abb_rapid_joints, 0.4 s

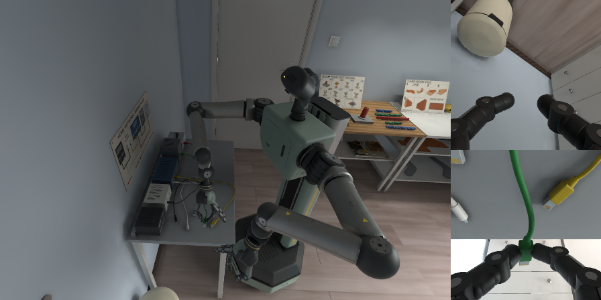R joints 90 25 -106 110 -48 -13 9, 488 48 75, 17 42 -89, -94 33 -3, 8, tips 0 -13 144, 23 92 138, 0 12 146, -23 92 138. L joints 110 71 -116 133 -73 -25 75, 474 344 138, 42 11 -90, -26 97 -1, 22, tips 0 20 145, 23 -102 129, 0 -19 146, -23 -102 129. Torso joints 675. Base. Camera 683 653 1016, -33 -71 -63, -92 38 5
T_ROB_R: MoveAbsJ [89.5,25.0,-106.0,109.9,-48.1,-12.6,8.5], vmax, fine, tool0;
T_ROB_R: g_MoveTo 7.7;
T_ROB_R: Set_thumb [0.0,-13.4,143.7];
T_ROB_R: Set_index [23.0,91.8,138.0];
T_ROB_R: Set_middle [0.0,12.1,145.6];
T_ROB_R: Set_ring [-23.0,91.8,138.1];
T_ROB_L: MoveAbsJ [109.9,70.5,-116.3,133.4,-73.1,-25.5,74.7], vmax, fine, tool0;
T_ROB_L: g_MoveTo 21.6;
T_ROB_L: Set_thumb [0.0,20.4,144.7];
T_ROB_L: Set_index [23.0,-102.4,129.2];
T_ROB_L: Set_middle [0.0,-18.9,146.1];
T_ROB_L: Set_ring [-23.0,-102.2,129.2];
Set_torso [675.4];
Set_base [0.0,0.0,0.0];

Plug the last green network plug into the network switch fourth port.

T_ROB_R: MoveAbsJ [92.6,36.6,-107.4,123.8,-51.9,-22.1,25.8], vmax, fine, tool0;
T_ROB_R: g_MoveTo 0.0;
T_ROB_R: Set_thumb [0.0,13.3,128.5];
T_ROB_R: Set_index [23.0,86.8,141.7];
T_ROB_R: Set_middle [0.0,-26.9,118.9];
T_ROB_R: Set_ring [-23.0,86.8,141.7];
T_ROB_L: MoveAbsJ [109.9,70.6,-116.3,133.3,-73.1,-25.4,74.6], vmax, fine, tool0;
T_ROB_L: g_MoveTo 22.0;
T_ROB_L: Set_thumb [0.0,20.2,144.7];
T_ROB_L: Set_index [23.0,-102.2,129.4];
T_ROB_L: Set_middle [0.0,-18.3,146.1];
T_ROB_L: Set_ring [-23.0,-101.9,129.7];
